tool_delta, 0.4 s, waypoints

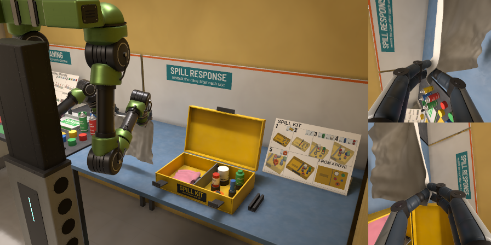R -189 588 1518, 9 41 91, 23 -89 39, 0, tips 0 -6 145, 12 3 146, -12 3 147. L -376 602 1631, 51 52 69, -24 85 -46, 0, tips 0 2 145, 12 -5 147, -12 -6 147. Base. Camera 1736, 0 38 93, 100 1 0

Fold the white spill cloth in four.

R502485496501495503500t500521488i500485492m500482491 L495499494503494506500t500478486i500518490m500519490 B500500500
